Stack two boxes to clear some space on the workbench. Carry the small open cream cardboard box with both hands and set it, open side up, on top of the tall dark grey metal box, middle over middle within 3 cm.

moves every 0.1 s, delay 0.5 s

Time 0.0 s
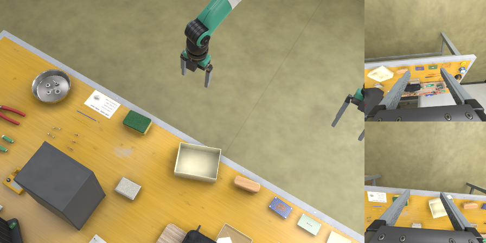C564 R506817441500600500584500446080e541712468 L627816390474588460584500446080e669725456

hold
R502501497499499500500 L499501500499500502500
R505502492497498501495 L498503500498500504495
R510503485494496501500 L494505502496499508500
R516504478492494502490 L490506504494499512489
R522503471489492503500 L487504506492497515500
R528502466486490503495 L485501505491495517495
R529500468485491503500 L485497504491495515500
R525497473487492503500 L489496500493494511500
R521496478489493502500 L494496497495494506500
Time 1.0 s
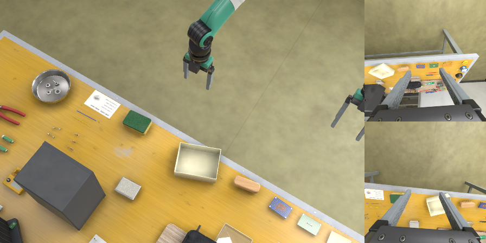C564 R509817437499600496586499449069e543714468 L625817390469585457584504446070e669725456

R520495481490494502494e517508512 L496497496496494504494e504501491
R524492478488493502500 L493493493495492503500
R531489476486491503495 L492492491495489502495
R537484473484489504500 L490488490495485500500
R540481472483489504494 L487487492497484498494
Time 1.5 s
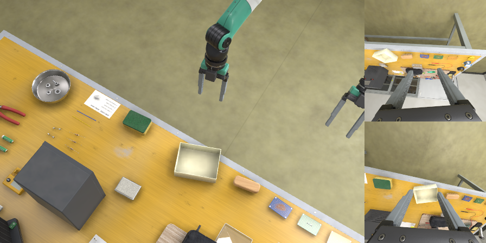C564 R520817424496597476592495462064e555721474 L620817392456570444586516451064e671725455

R542477474482489504500 L483484498498484497500
R542474476481488504500 L479482505500483496500
R543472478481488504500 L476476514502482494500
R543470479482488505500 L476471523503482493500
R541469482483489504500 L479468528503483492500
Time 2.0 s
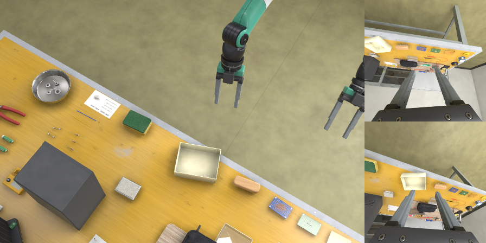C564 R533813413496590457597493476048e565725481 L616813388462563432592516464048e672725449

R538471486484490503500 L482467528503484493500
R530476489487492502500 L486471524502487494500
R523481492491494502500 L490477518502490495500
R514488495494496501500 L495485511501493497500
R507494498
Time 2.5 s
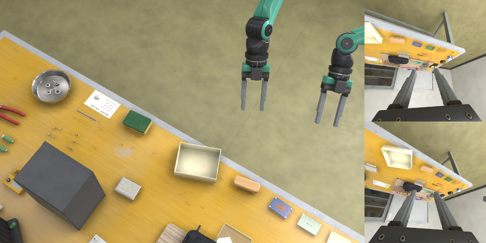C564 R552800403500575433600496495047e574727492 L606803392486566426599508489047e665727442

hold
hold
hold
hold
B503498498
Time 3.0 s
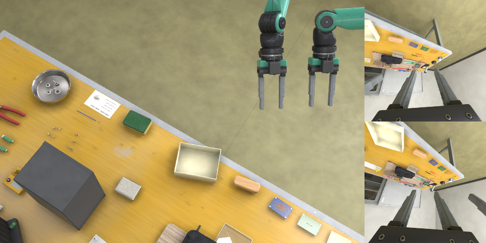C564 R563792399504564423600500505047e577727499 L601792401503569427600500505047e654726442

B512493492
B523487485
B534480478
B543475472
B550470467
B554468465
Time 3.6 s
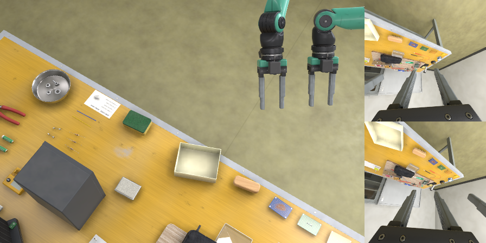C564 R563791398505563422600500506047e577727499 L600792401504569427600500506047e653726442

B555467464
B554468465
B550471468
B543475472
B534480478
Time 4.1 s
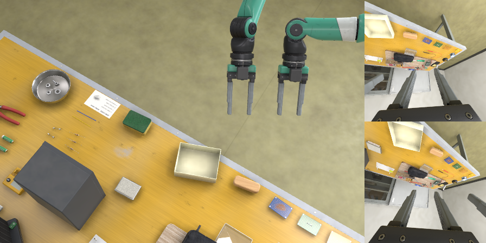C564 R534791393497563422600500496047e560727493 L572792393497568427600500496047e631726429

B523486484
B512493492
hold
L501500500
hold
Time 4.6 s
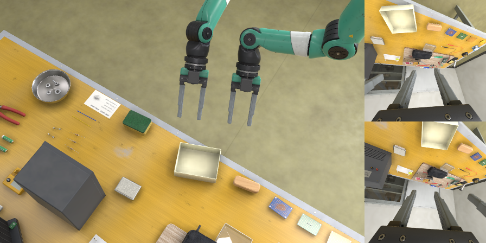C564 R497791391488563423599500484047e535727487 L535792386488569428599500484047e597726414

hold
hold
R500501500 L500501500
R500505500e500505500 L500505500e500505500
R500510500e500510500 L500510500e500510500
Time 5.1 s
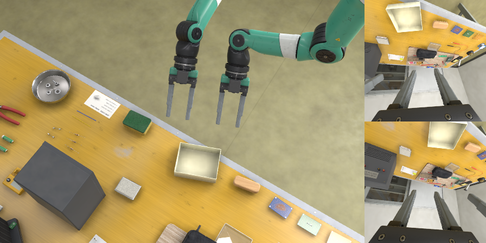C564 R492791391486563423598500482047e529727486 L529792385487569428598500482047e589726412

R500516500e500517500 L500516500e500517500
R500521500e500521500 L500521500e500521500
R500526500e499524499 L500526500e499524500
R500530500e499525498 L500530500e498525501
R500530500e499525498 L500530500e498525501
R500527500e499525499 L500527500e499525500
R500525500e500525500 L500525500e500525500
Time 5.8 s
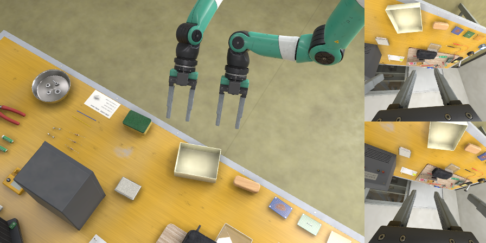C564 R492794391486563423598500482047e529730486 L529794385487569428598500482047e589729412

R500525500e500525500 L500524500e500525500
R500524500e500525501 L500524500e500525500
R500524500e500525500 L500524500e500525500
R500525500e500525500 L500525500e500525500
R500525501e500525500 L500524500e500525500
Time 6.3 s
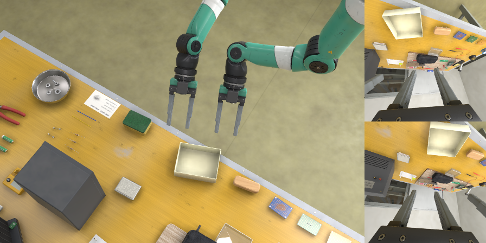C564 R491807391486563423598500482047e528741485 L529808385487568428598500482047e588740412

R500525500e500525500 L500525500e500525500
R500524500e500525501 L500524500e500525500
R500525500e500525500 L500525500e500525500
R500525500e500525500 L500525500e500525500
R500525500e500525500 L500525500e500525500
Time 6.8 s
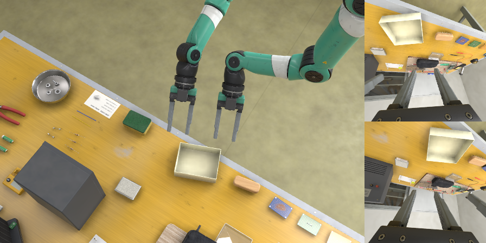C564 R491818391486563423598500482047e528752485 L529819385487569428598500482047e588752412

R500524500e500525500 L500525500e500525500
R500524500e500525500 L500524500e500525500
R500524500e500525500 L500524500e500525500
R500524500e500525500 L500524500e500525500
R500524500e500525500 L500524500e500525500
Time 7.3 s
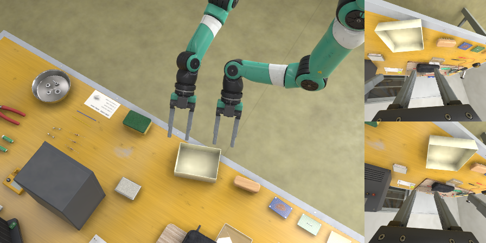C564 R491830391486563423598500482047e528763485 L529830385487569428598500482047e588763412

R500525500e500525500 L500525500e500525500
R500524500e500525500 L500524500e500525500
R500521500e501525502 L500521500e501525500
R500516500e502522503 L500515500e502522499
R500510501e501514502 L500510500e502514499
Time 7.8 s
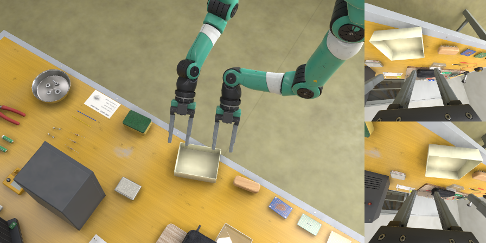C564 R491841391486563423598500482047e528775485 L529841385487569428598500482047e588775412

hold
hold
hold
hold
R499504492 L499504494
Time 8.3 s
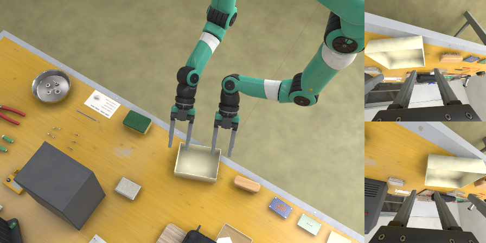C564 R492851391486563424598500482047e529786486 L528851385487569428598500482047e589786412

R498510486 L498509487
R497519481500501500500 L498518482
R498526483 L498526483500501500500
R499527489 L499527489
R499524495 L499523495
R500519499 L500518499
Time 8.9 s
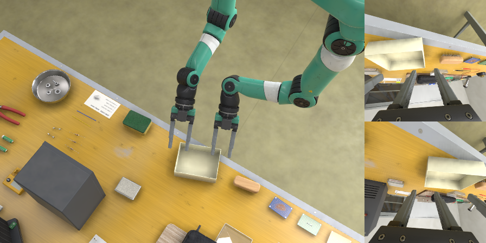C564 R491852391486563424598500482047e528787485 L528853385487569428598500482047e589787412

R500515500 L500515500
R500512500 L500512500
R499510500 L500510500
R500510500 L500509500
R500509500500500500481 L500508501500500500481
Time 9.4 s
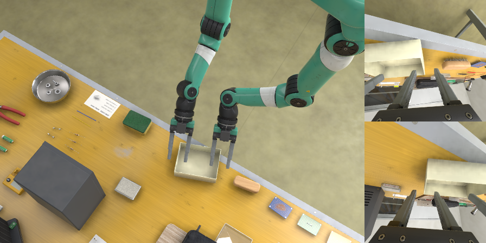C564 R491862384486563423598500481047e523787475 L528863378486568428598500481047e585787412

R500507500 L499507500
R499505501 L500506500
hold
R500502500
hold
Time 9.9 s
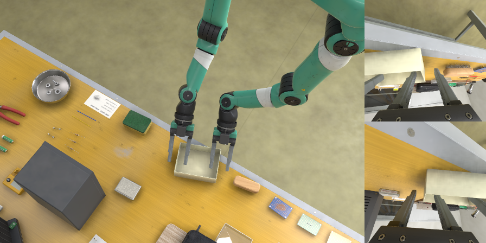C564 R490868384486563424598500481047e520786470 L528868378486568428598500481047e580786413

R500501500500500500472 L500500500500500500472
R500500500
hold
hold
hold
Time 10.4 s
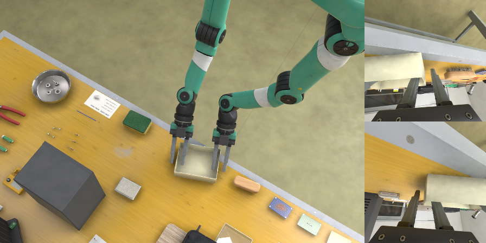C564 R490870384486563424598500481028e519786468 L528870378486568428598500481028e578785414

hold
R499497500 L502498500
R499494499 L501495499
R498489498 L500490498
R497483497 L498484497
R492473494 L493474494500501500500
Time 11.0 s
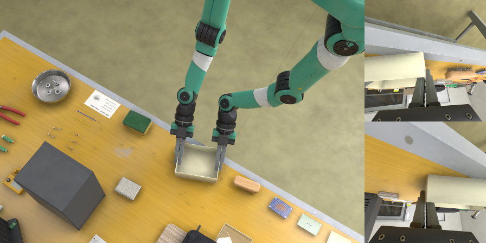C564 R491870384486563424598500481002e519786468 L527870378486568428598500481002e577785414

R486463492500502500500 L487464490500502500500
R478454487499503500500 L478455484500503500500
R471450484499504500500 L471451479500504500500
R465450481499505500500 L466451475500504500500
R462451479499505500500 L462453473500504500500
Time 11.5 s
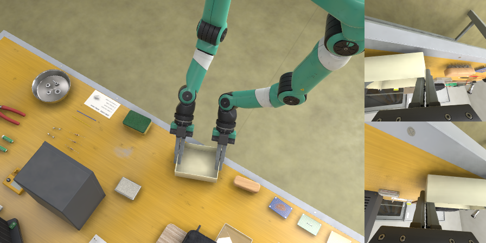C564 R490867384486563424598500482002e520786471 L527867378486568428598500481002e580786413

R460454478499505500500 L460455471500505500500
R458456477499506500500 L458457471500505500500
R457458477499506500500 L457459470500505500500
R456460477499506500500 L456461469500505500500
R455462476499506500500 L455463469500505500500
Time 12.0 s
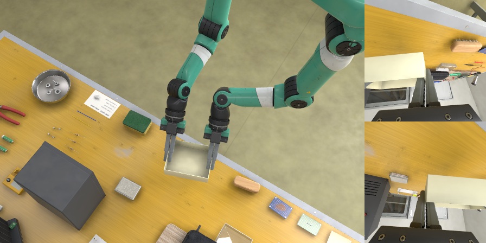C564 R480848378483564425598500478002e521787473 L517848371484568429597500477002e583787411

R455463476499506500500 L455464468500505500500
R454463476499506500500 L454464468500505500500
R454464476499506500500 L454465468501506500500
R454465476499506500500 L453466468501506499500
R454466476499505501500 L454468468501505499500
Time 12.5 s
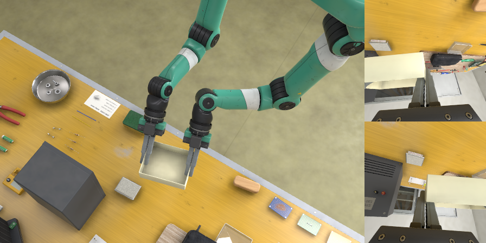C564 R462828368477564426595500470002e512784463 L497828358478568430595500470002e571783407

R458469478499505501500 L458471471500505500500
R463473481499504501500 L463475475501504500500
R472480486499504500500 L472481481501503499500
R479486490 L480487486501502499500
R488492494 L490494492
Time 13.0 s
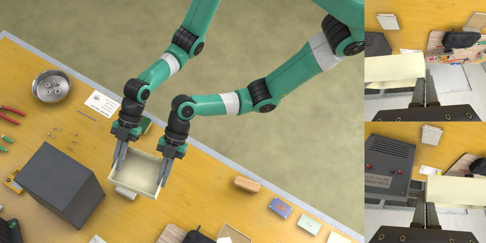C564 R442812357471564429592500462002e498774449 L476812344472568432592500462002e552773400

L497499496
hold
hold
hold
B504500496
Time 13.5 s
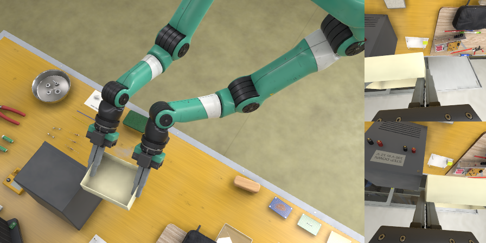C564 R426801349466564431590500456002e487760438 L460801334468568434590500456002e538759393

L502502499 B515498486
B531494471
B545491459
B552490452
B552490452
B545491458
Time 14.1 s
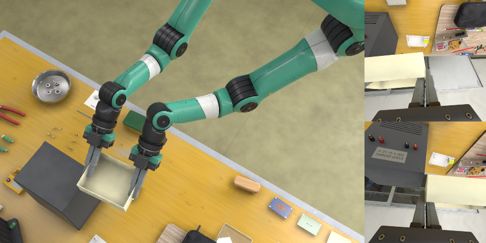C564 R425800349466564431590500456002e486759437 L458800334467568435589500455002e536757392

B533494470
B517497485
hold
hold
hold
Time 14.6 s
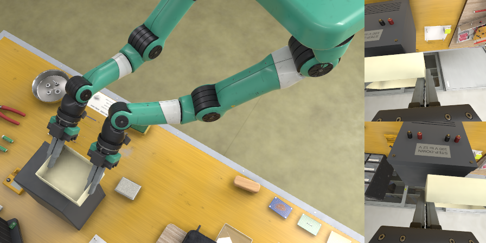C564 R392800358456563437582500443002e466759437 L423800338458568440582500443002e509757384

hold
hold
R500504499500500500500 L500505499500500500500
R499509498 L499509498
R499514497 L499514497
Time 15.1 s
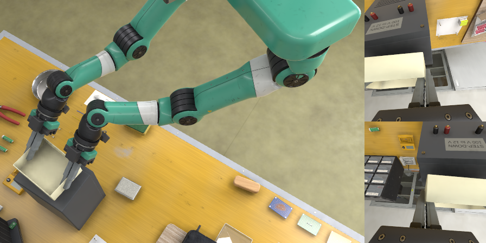C564 R380800363452564439579500438002e458759437 L410800341455568443579500438002e498757382

R499516497 L499515497
R500515497 L500515497
R501514498 L501514498
R501511499 L501511499
R501507500 L500507500
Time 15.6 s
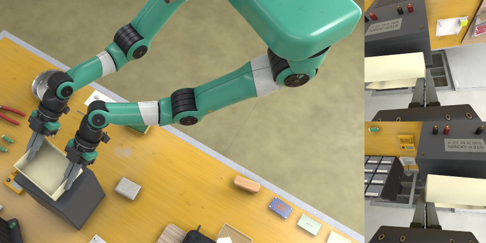C564 R380800363452564439579501438002e458758437 L410801341454568443579501438002e498757382

R500504500 L500504500
hold
hold
hold
L500500500500500500500
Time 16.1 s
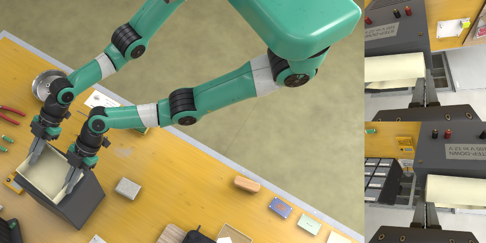C564 R380807361452563439579501438002e457756436 L409807340454568443579501438002e497755382

hold
hold
hold
R501502500501500500522 L500500500500500500522
hold
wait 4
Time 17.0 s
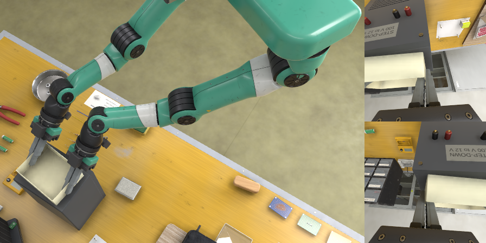C564 R379808361452563439579500438002e456756435 L409808339454568442579500438002e496755382

R500499500500500500516 L500500500500500500516
R500495500498500501500 L501497500498500501500
R500490500496500502500 L501492500496500503500
R502483501493500505500 L502485501493500506500
R503476503491500507500 L502477503490500508500
